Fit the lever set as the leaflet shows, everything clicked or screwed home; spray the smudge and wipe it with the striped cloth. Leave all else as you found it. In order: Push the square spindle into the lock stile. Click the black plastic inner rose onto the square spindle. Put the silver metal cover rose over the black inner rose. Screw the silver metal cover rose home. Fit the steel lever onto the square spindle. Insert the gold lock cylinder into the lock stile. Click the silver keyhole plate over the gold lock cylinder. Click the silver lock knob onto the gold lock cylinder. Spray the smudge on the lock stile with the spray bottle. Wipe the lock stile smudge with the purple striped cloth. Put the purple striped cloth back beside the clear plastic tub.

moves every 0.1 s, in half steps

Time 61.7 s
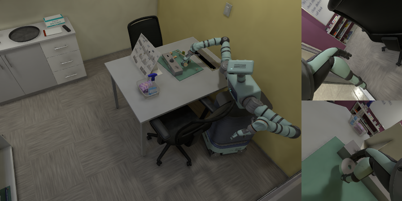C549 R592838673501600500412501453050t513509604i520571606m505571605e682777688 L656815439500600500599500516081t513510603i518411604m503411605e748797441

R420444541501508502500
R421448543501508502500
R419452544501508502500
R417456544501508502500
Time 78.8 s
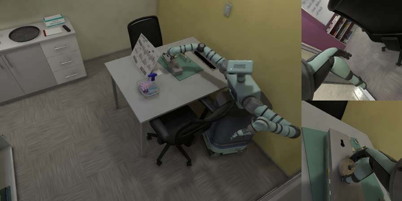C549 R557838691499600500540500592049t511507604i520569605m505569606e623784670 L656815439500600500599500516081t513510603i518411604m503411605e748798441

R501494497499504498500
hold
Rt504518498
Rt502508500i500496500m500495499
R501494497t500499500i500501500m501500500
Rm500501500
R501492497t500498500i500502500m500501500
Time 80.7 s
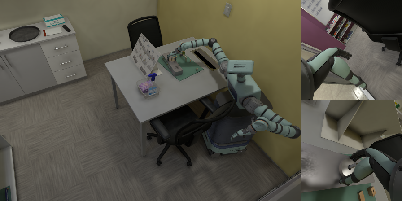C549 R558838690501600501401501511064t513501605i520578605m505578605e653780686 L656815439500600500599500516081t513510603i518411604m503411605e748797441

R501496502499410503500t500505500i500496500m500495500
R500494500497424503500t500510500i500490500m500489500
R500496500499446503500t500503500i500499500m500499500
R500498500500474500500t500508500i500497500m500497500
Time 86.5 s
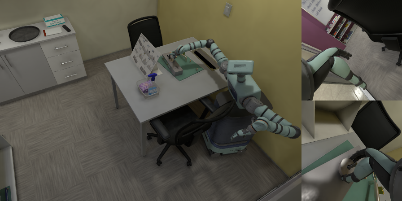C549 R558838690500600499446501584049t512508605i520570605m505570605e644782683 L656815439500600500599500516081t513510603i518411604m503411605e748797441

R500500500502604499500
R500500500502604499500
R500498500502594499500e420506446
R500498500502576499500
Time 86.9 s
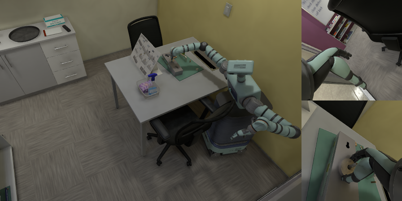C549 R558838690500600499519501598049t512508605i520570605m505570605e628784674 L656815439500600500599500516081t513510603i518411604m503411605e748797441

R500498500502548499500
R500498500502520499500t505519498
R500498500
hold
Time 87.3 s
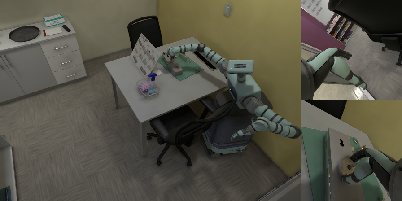C549 R557838690500600500540500592049t511508605i520570605m505570605e623784670 L656815439500600500599500516081t513510603i518411604m503411605e748797441

Ri500493500
Rt502509499i500496500m500496499
Rt499500500i500499500m500500501
R500496500t500499500i500501500m500501500
R500494500t500498500i500502500m500501500
R500494500500484500500t501498500i500502500m500502499
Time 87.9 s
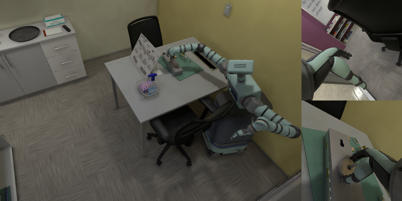C549 R557838690500600500540500592053t511506604i520572605m505572605e623784669 L656815439500600500599500516081t513510603i518411604m503411605e748797441

R503496501500458500500t501497500i500503500m500503500
R504496500500432500500t501495500i500505500m501506500
R504496500500410500500
R503496501500400500500m501503500
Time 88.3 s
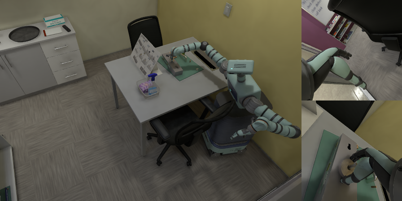C549 R557837690500600500492500600062t512502604i520577605m505577605e633783678 L656815439500600500599500516081t513510603i518411604m503411605e748797441

R503496501498396501500
R502498499498396501500
R502498499498396501500
R503498501497398499500
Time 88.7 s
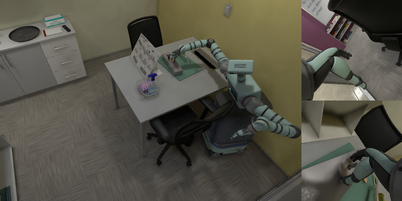C549 R557837690500600500423500564064t512501604i520577605m506578605e649781685 L656815439500600500599500516081t513510603i518411604m503411605e748797441

R503498501497400499500
R502498504498402501500
R502496504498402501500
R501496502499410503500t501505500i500494500m500495500
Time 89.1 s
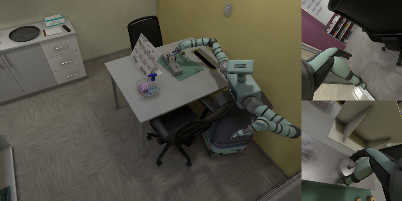C549 R558838690502600501400502502064t512501604i520577605m506578605e652780686 L656815439500600500599500516081t513510603i518411604m503411605e748797441

R498494501497424503500t501511500i500489500m500489500
R500496500499446503500t501504500i500498500m500498500
R502498499498474501500t500501500i500499500m500499500
R502500499m500496500
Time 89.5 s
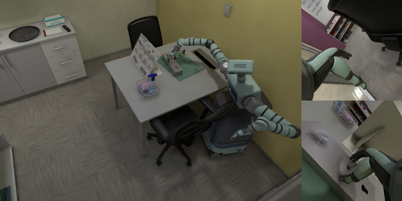C549 R557837690500600500412500453054t513506604i520572605m506573605e646783685 L656815439500600500599500516081t513510603i518411604m503411605e748797441

R502500499500500500500t500506500i500496500m500496500
R503500501502512499500t500513499i500493500m500493499
R503498501500538500500t501520498i499490499m500492498
R503498501500562500500
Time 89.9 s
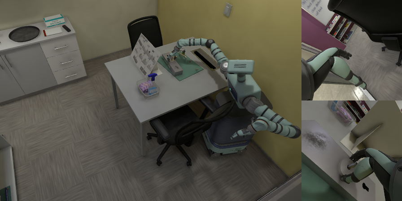C549 R557838690500600500406500465050t513508604i520570605m506570605e649782685 L656815439500600500599500516081t513510603i518411604m503411605e748797441

R502500499502582499500t501519498i499490499m499490498
R502500499500594500500
R502498499500598500500t502519498
R502498499501600502500
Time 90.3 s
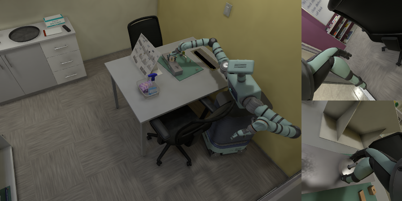C549 R558838690501600499405501532049t512508604i520570605m505570605e652780686 L656815439500600500599500516081t513510603i518411604m503411605e748797441

R500498500501602502500
R500498500500604500500e442512478
R500500500502606499500
R500498500502606499500
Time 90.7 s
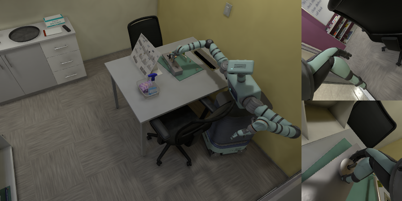C549 R557838690500600498448501585049t512508604i520570605m505569605e641782682 L656815439500600500599500516081t513510603i518411604m503411605e748797441

R500500500502604499500
R502500499502598499500e418508445 Le497498499
R502498499501582497500t505520498
R499498498501560497500
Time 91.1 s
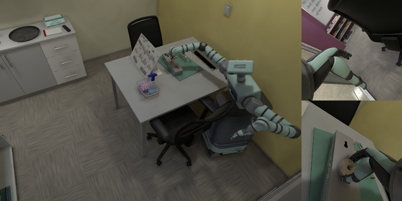C549 R557838690499600499527501596049t511508604i520569605m505569605e626784672 L656815439500600500599500516081t513510603i518411604m503411605e748797441

R501498497502532499500
R502498499
hold
hold
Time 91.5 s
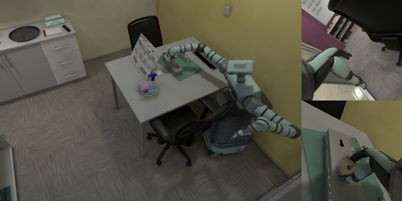C549 R557838690499600500541500591049t512508605i520570605m505570605e623784670 L656815439500600500599500516081t513510603i518411604m503411605e748797442

Rt503513499i499494500m500494499
R500498500t501503500i500498500m500498500
R500496500t500499500i500501500m500501500
R502496499499496498500t500499500i500501500m500501500
R501496497499472498500t501498500i500502500m500502500
R502496499499446498500t501498500i500503500m500502500
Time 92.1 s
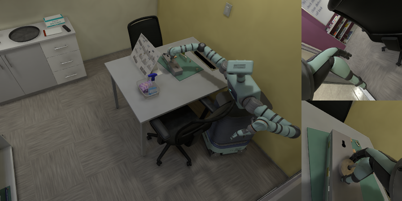C549 R557838690500600500532500595053t511506605i520572605m504572605e625784671 L656815439500600500599500516081t513510603i518411604m503411605e748797442

R503496501500422500500t501494500i500506500m500506500
R503496501500404500500t501495500m501506500
R504496498500398500500
R504498498498396501500m501501500
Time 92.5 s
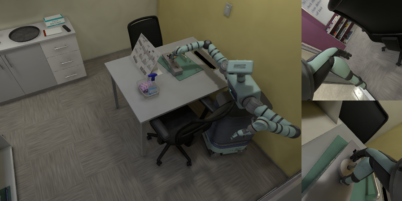C549 R557837690500600501465499594064t512501605i520577605m505578605e639783681 L656815439500600500599500516081t513510603i518411604m503411605e748797442

R503498501497396499500
R503496501497396499500
R502498499498398501500
R503498501498400501500
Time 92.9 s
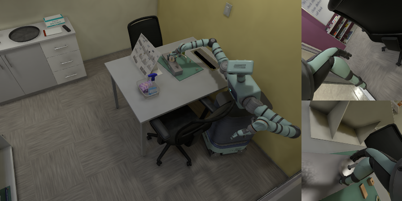C549 R558838690501600501405501532064t513501605i520578605m506577605e652780686 L656815439500600500599500516081t513510603i518411604m503411605e748797441

R502496504498402501500
R500496504498404501500t500501500i500498500m500498500
R498496501497414503500t500507500i500493500m500493500
R499494498497428503500t500508500m500493500
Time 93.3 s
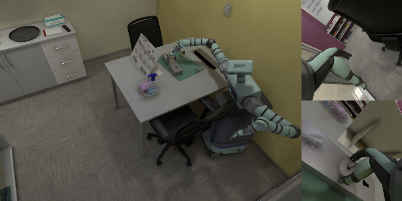C549 R557838690500600500406500465057t513504605i520574605m506574605e649782685 L656815439500600500599500516081t513510603i518411604m503411605e748797441

R502496499501458502500t500505500i500498500m500498500
R502498499500484500500t500500499i500499500m500499500
R502498499t500499500i500495500m500495500
R502500499500502500500t500506500i500496500m500496499
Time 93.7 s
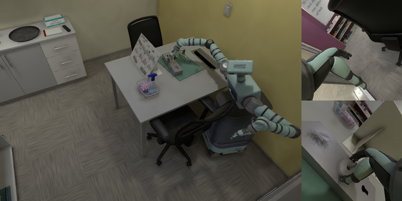C549 R557838690500600500412500453052t513505604i520570605m506570606e646783685 L656815439500600500599500516081t513510603i518411604m503411605e748797442

R503500501500522500500t500514500i500493500m500493499
R503498501500546500500t501520498i500492499m500492498
R504500500502570499500
R504500500499588498500t502519498i499490499m499490498
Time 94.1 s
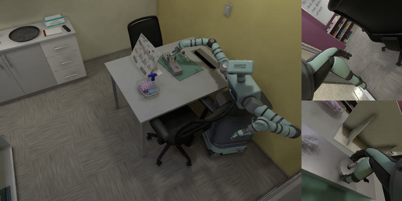C549 R558838690501600500400501493049t512509604i520571605m506570605e651781686 L656815439500600500599500516081t513510603i518411604m503411605e748797442

R502500499500596500500
R500500500501598502500t503517498
R500498500501586502500
R500498500501570502500
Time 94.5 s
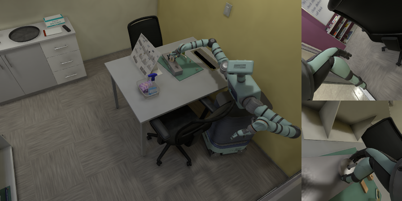C549 R557838690500600499418501557049t512508604i520570605m505569605e651781686 L656815439500600500599500516081t513510603i518411604m503411605e748797441

R500498500503552501500
R502500499502536499500e475500489
R502500499500534500500
R502498499500540500500
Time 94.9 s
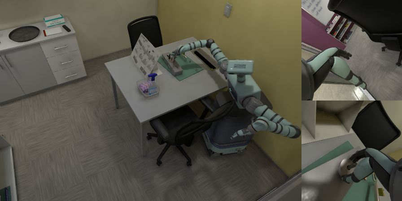C549 R557838690500600499439500579048t512508604i520569605m505569605e646781684 L656815439500600500599500516081t513510603i518411604m503411605e748797441

R502500499502546499500
R499500498502546499500
R501500497500544500500
R502500499500546500500
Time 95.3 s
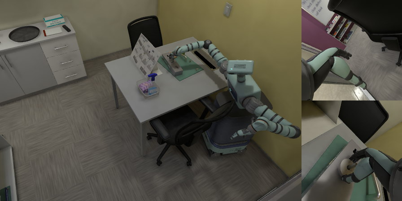C549 R557838690499600500470500595048t512508604i520569605m505569605e640782681 L656815439500600500599500516081t513510603i518411604m503411605e748797441

R502500499501546497500
R501500497501546497500
R499500498500546500500
R502500499500544500500t506518498
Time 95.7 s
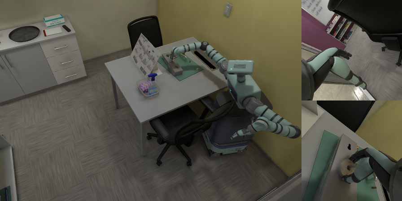C549 R557838690499600500501500600048t510509604i520569605m505569605e632784677 L656815439500600500599500516081t513510603i518411604m503411605e748797441

R502500499499544498500
R502502499501546497500
R501502497502540499500t508511499i498494499m500494499
R501502497500532500500t507506500i498497500m500496500
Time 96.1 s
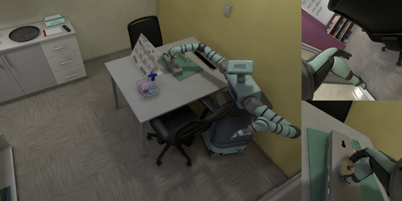C549 R557837690499600500535500594047t510509604i520569605m506569605e625785671 L656815439500600500599500516081t513510603i518411604m503411605e748797441

R502502499499520498500
hold
hold
R504500498500502500500
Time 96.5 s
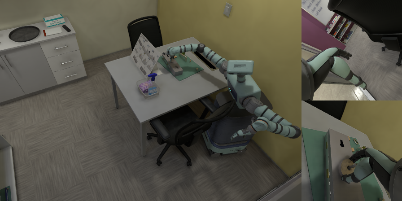C549 R557837690500600500540500592049t512508604i520569605m506570605e623785670 L656815439500600500599500516081t513510603i518411604m503411605e748797442

Rt502503500i500498500m500498500
R502500499t499500500i500501500m500501500
Rt499499500
Rt500498500i500502500m500502500
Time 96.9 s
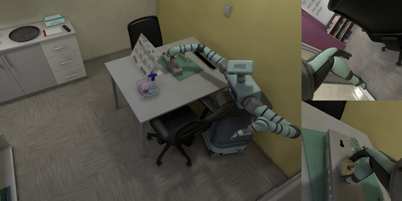C549 R557837690499600501540500591051t511507604i520570605m506572606e623785670 L656815439500600500599500516081t513510603i518411604m503411605e748797442

Rt500497500i500503500m500502500
Rt501495500i500505500m500505500
Rt501495500i500506500m499505500
Ri500504500m499503500
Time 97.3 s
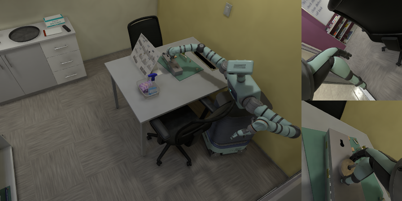C549 R557838690500600500541500591059t512503604i520575605m506576606e623785670 L656815439500600500599500516081t513510603i518411604m503411605e748797442

hold
R502496499i500501500m500501500
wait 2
R503496501500496500500
R503496501500478500500
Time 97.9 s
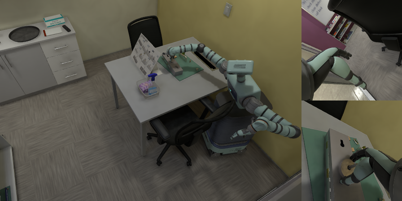C549 R557838690500600500537500593063t512501604i520577605m506577606e623785670 L656815439500600500599500516081t513510603i518411604m503411605e748797442

R504496500500456500500
R504498500500434500500e547490536
R503498501500420500500t500504500i500497500m500498500
R502496499498428501500t500506500i500492500m500492500
